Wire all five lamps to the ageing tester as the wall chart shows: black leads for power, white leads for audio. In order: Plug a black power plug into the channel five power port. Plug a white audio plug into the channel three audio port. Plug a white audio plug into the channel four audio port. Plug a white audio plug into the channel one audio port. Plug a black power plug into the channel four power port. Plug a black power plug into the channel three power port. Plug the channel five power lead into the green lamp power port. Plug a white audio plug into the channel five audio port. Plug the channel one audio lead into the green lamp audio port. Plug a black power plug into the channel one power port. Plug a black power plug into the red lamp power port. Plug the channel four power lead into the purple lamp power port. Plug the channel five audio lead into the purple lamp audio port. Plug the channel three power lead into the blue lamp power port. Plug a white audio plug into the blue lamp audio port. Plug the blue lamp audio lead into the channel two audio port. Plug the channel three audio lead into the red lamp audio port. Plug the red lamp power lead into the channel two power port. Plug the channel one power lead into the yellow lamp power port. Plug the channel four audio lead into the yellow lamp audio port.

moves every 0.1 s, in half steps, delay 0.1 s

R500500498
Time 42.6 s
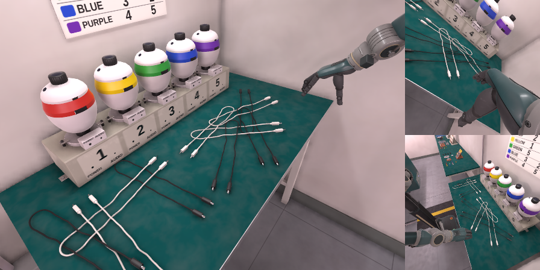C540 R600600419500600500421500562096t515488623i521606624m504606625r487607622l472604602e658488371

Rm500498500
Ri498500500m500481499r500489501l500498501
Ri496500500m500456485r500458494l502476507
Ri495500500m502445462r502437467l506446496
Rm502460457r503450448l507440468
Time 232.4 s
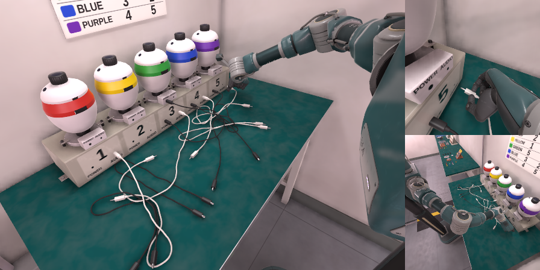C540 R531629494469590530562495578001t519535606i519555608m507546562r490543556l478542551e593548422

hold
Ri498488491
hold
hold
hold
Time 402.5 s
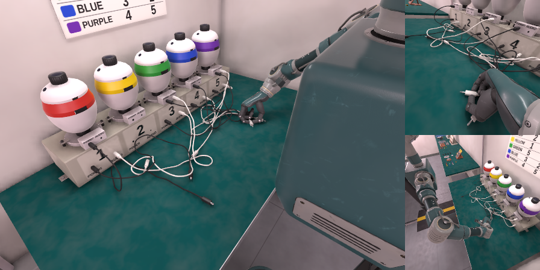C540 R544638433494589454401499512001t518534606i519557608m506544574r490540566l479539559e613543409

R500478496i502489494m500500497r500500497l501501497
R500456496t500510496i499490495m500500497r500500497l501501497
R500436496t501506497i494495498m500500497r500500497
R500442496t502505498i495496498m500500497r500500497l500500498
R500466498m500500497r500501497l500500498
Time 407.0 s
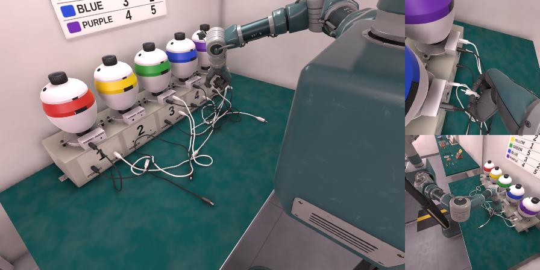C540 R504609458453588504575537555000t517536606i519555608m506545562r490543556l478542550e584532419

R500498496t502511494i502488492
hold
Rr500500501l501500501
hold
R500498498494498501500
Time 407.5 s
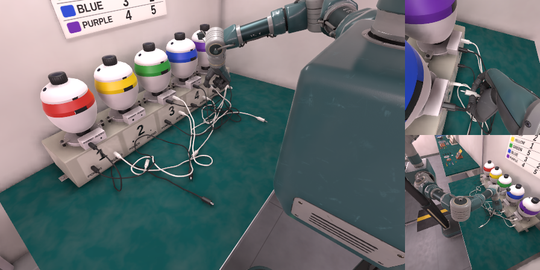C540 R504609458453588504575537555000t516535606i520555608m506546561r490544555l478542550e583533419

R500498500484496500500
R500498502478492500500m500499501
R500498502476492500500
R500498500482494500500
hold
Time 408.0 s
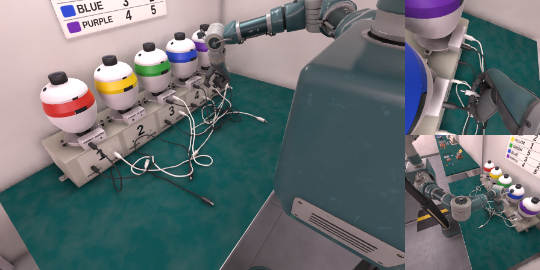C540 R504609458453588489572545552000t516535606i520555608m506545562r490544556l478542550e583533419

R500498496498498500500
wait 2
R502498498
hold
R500498500
R491498507498502498500
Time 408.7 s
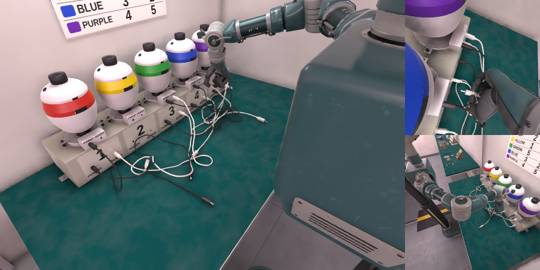C540 R504609458453587486572546552000t516535606i520555608m506545562r490544556l478542550e582533419

R479498514495504494500
R475498516
R479498514
R487498509
R490498505
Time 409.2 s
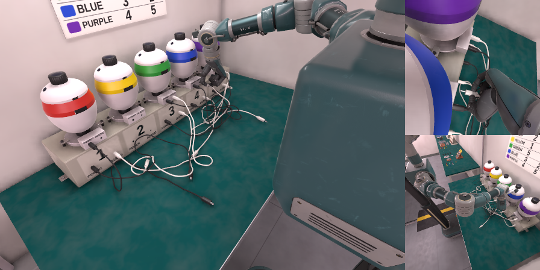C540 R500609461456588485574545550000t516535606i520555608m506545562r490544556l478542550e575533419

R490498505
R490498505
R492498503
hold
Rt504514493i502486490r500499500
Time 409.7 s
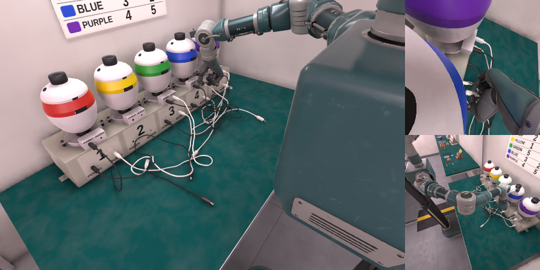C540 R498609463456588485574546550000t516535606i520555608m506545562r490544556l478542550e572534420

Rt504516491i502484488
Rt504519489i503482486
Rt505521487i504480484
Rt506523486i505479483
R496498502t505524484i505478482
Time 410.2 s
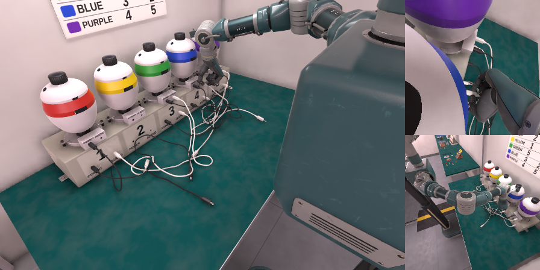C540 R498609463455588485574546550000t516535606i519555608m506545562r490543556l478542550e572534420

R488498505
R485496507
R483496508
R486496505
R486496505
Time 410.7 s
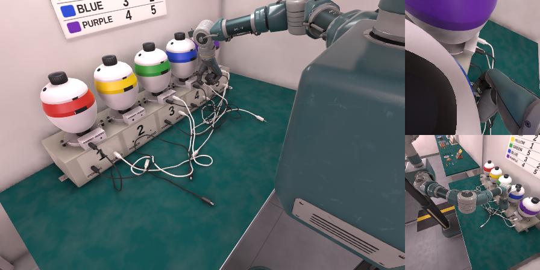C540 R496609464456588485574545550000t514536605i519555608m506545562r490543556l478542550e570534420

R486496505
hold
hold
R490496501
hold
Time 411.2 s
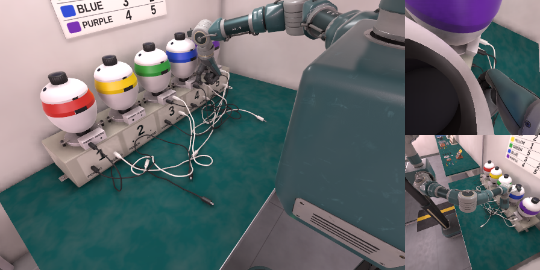C540 R495609465456588485574545550000t513536605i519555608m506545562r490543556l478542550e568534419

hold
R496498496t506518489i504482487
R501498492t502506497i501493497
R501498490t500499500i500500501
Ri500501500
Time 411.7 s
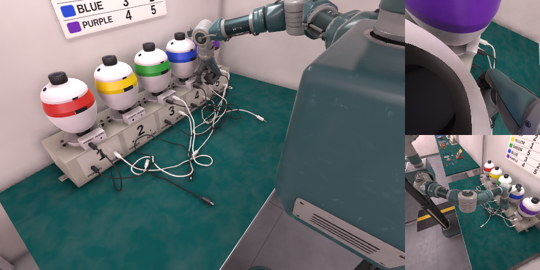C540 R495609465455588486574546550000t514536606i519555608m506545562r490543556l478542550e569534420

R499498492t499498500i500501500
R501494494t500499500i500499499
R514476495t500496500i500502499
R529454491500504500500t501492502i499509499m500499505r500499502l500499501
R552444475504524498500t503495501i499509498m500498507r500498506l501498505
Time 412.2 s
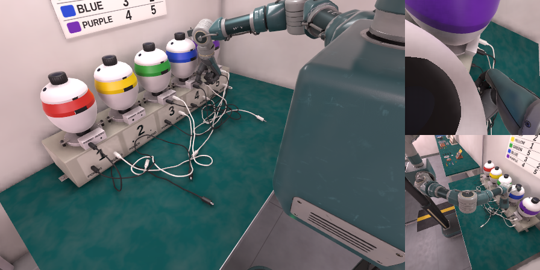C540 R496608465455588485574546550003t513533606i518559609m506545562r490543556l478542550e570534420

R565452460508546495500i499506499m500498508r500499504l501497505
R557474469509564493500t503500500i500501500m500500506r500499503l501498505
R539496492511572491500i500498501m500501504r500498504l500500503
R520520516511576489500t501500500m500501503l500500504
R510534523509576487500i500499500r500499503l500500502e440510504
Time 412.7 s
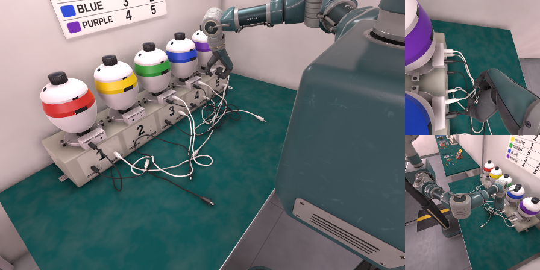C540 R509598461457590509589541520012t517528607i517567608m506543572r490540562l479539557e580530419

R523536508507576487500l500500502e450510503
R539530488507576485500r500501501
R552526473505578486500r500501501
R549522469502578484500
R547518467500578484500
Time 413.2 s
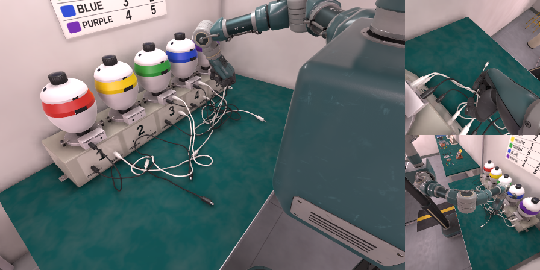C540 R517607463483592535587530462011t517528607i517566608m506544574r490540565l478539560e571533420

R543518468499578484500
R545516468497578484500
R547516467495578486500
R549516469493576487500
R549516469493576487500
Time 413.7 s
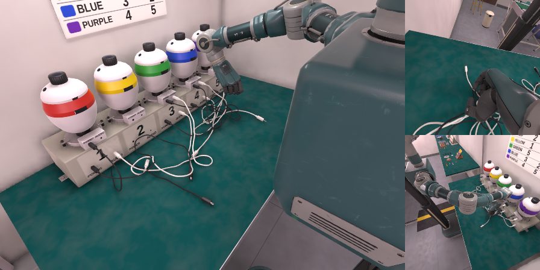C540 R531612454523593530541519411011t517528607i517566608m506544574r490540566l478539560e571539420

R549518469491576489500
R553518469489578489500
R555522469487578491500e544518496
R557526469485576493500e552516493
R559534468488572497500
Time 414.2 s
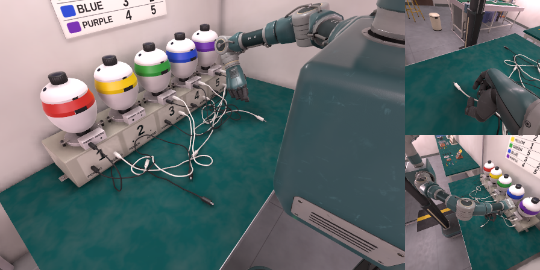C540 R543617447541591502485509402011t517528607i517566608m506544574r490540566l478539560e578543419

R557542471488568497500
R544550476488558499500
R527554485490546501500
R509550493494528501500
R504540496498516500500
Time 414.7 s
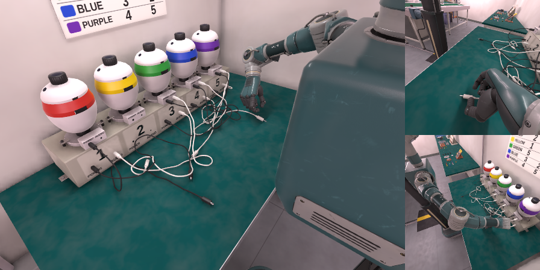C540 R555628440536589471436500423011t517528607i517566608m506544574r490540566l478539560e591548417

R500522496
R502508496
hold
hold
hold
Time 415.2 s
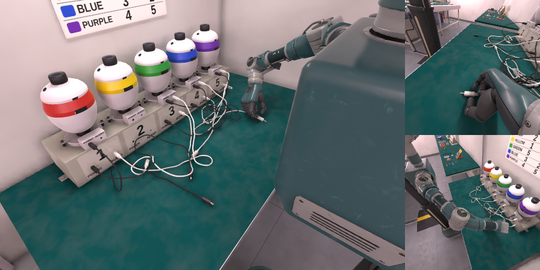C540 R555633440533588467431499428011t517528607i517566608m506544574r490540566l478539560e590551416

R499496494507488507500
R499494492513478515500
R499492490516474517500
R499494492511478515500
R499496494507486509500
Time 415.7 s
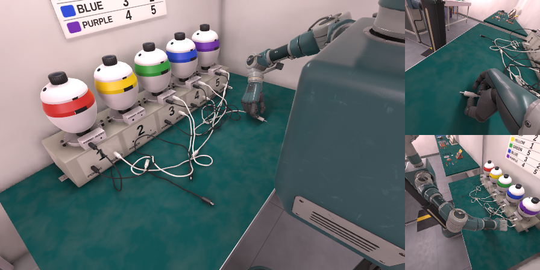C540 R555633439529593479441500419011t517528607i517566608m506544574r490540566l478539560e594549416

R500498496
hold
hold
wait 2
R500504496
R500508496
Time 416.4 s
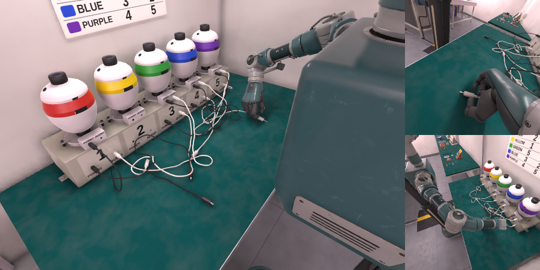C540 R555633439527594482445500417011t517528607i517566608m506544574r490540566l478539560e595548416

R500512498
R500510498
R502510496
R502510496
R500512496
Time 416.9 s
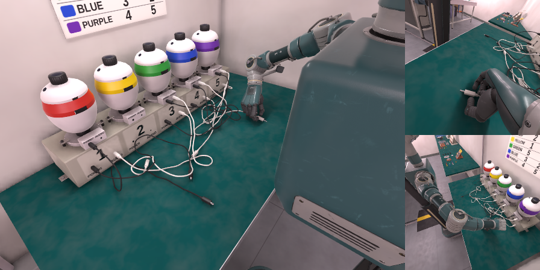C540 R555636439527594481445500417011t517528607i517566608m506544574r490540566l478539560e594549416

R498510498
R500506498
hold
hold
Rt500503500i500496500
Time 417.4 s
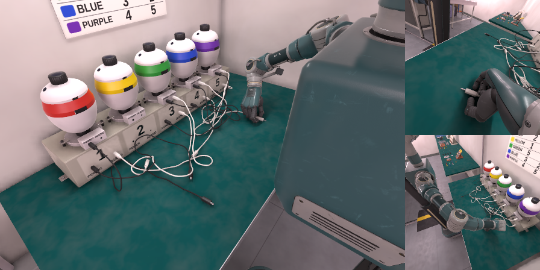C540 R555638439527594481445500417011t517528607i517566608m506544574r490540566l478539560e593550416

Rt500505500i500495500
Ri500495500
Ri501495500
Ri501495500
Rt500502500i501495500
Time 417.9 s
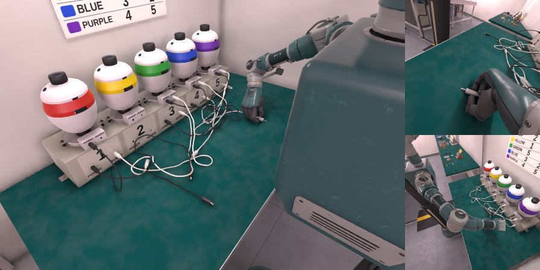C540 R555638439527594482445500417003t517533607i518559608m506544574r490540566l478539560e593550416

Rt500503500i500495500
Rt500501499i500498499
Rt501505497i501494496m500500498r500500498l501500498
R500500496t501509494i502490493m500500497r500500497
R500498496t502511494i503488493m500500497r500500497l501500497
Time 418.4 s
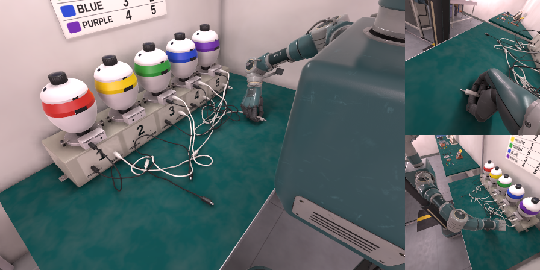C540 R555638439527594482445500417000t517534606i519556608m506544573r490540565l479539559e593550416

R500494496t501511495m500500497r500500497
R500488498m500500497r500500497l501500498
R500486498m500500497r500500497l501500498
R500484496m500500497r500500497l500500498
R500484496
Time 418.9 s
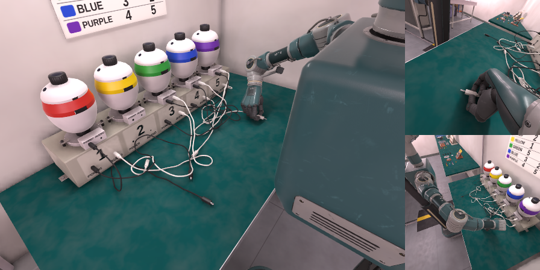C540 R555636439527594482445500417000t517535606i519555608m507544568r490540560l479540555e594550416

R500484496m500500497r500501497l500500498
R500486498
R502486498m500500497l500501498
R502486496
R502486496m500501498r499501499l500501499
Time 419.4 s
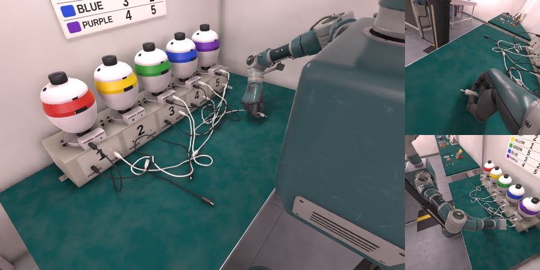C540 R555633439527594482445500417000t517535606i519555608m507544564r491541557l479540552e595548416

R500486496
R500486498
R500486498t502511494r500502499l500501499
R500486498
R500486496
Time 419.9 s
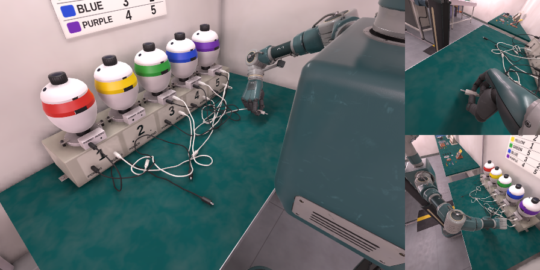C540 R554630439527594482445500417000t517535606i519555608m507545562r490542556l478541551e596547415

R500486496
R502486496
R500486498
R500490498
R500494496
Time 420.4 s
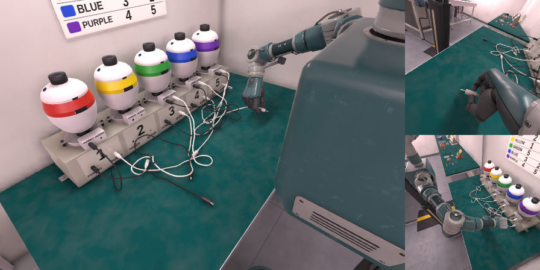C540 R554627439527594482445500417000t518535606i519555608m507545562r490543556l478542551e598546415

hold
hold
hold
R495474488t502513493i503487492
R488454475500498500500t503521487i505480486m500500501r500500501
R471448448498482500500t503523485i505478483
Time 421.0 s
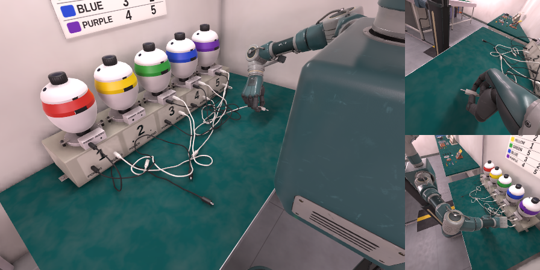C540 R553622437527594482445500417000t518535606i519555608m507545563r490543556l478542551e600544414

R458460422496464500500t503524485e496484502
R447472407496448500500i505478483e475488510
R447480407496442498500m500500499r500500499
R445484411494436499500
R444488419494434499500
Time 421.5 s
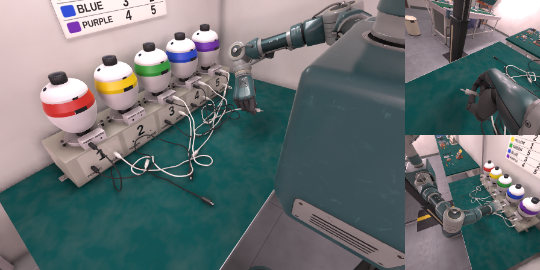C540 R542616417534594492484497401000t518536606i519555608m507545563r490543556l478542551e594541417

R439492429494430499500
R436496438494430497500
R433498446494430497500
R431500452496430496500
R428502461496430496500e379492493
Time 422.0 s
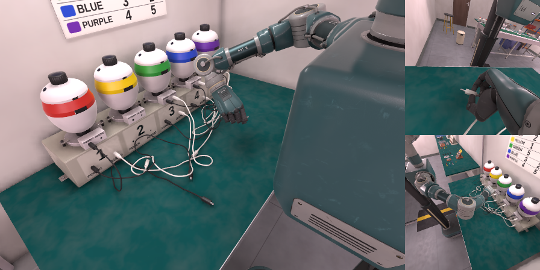C540 R527615404536593507538492408000t518536606i519555608m507545562r490543556l478542551e575543419

R429504467498428496500e370480484
R427504473498428496500t503523484i505477481e369468474
R427506475498428496500e378476465
R426506481499430494500e379474457
R426508485499428494500e391482452
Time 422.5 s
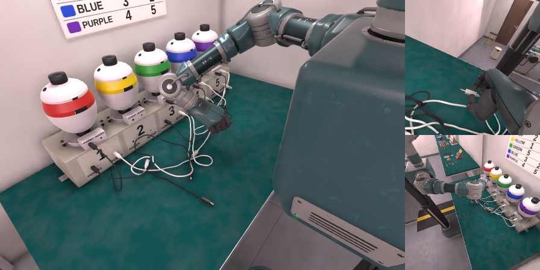C540 R509616398529592525584488447000t518536606i519555608m507545562r490543556l478542551e543539415

R424510487502428496500
R422510487502428496500
R423512489502430496500
R421514491502430496500
R417516494504432498500
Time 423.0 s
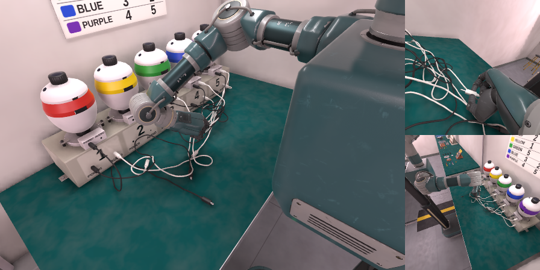C540 R489619396513591539598483505000t517536606i519555608m507545562r490543556l478542551e520537402

R413518496504432498500
R414522502504436498500
R417528510504440498500
R430532523502452500500
R445532531502462500500e495528492
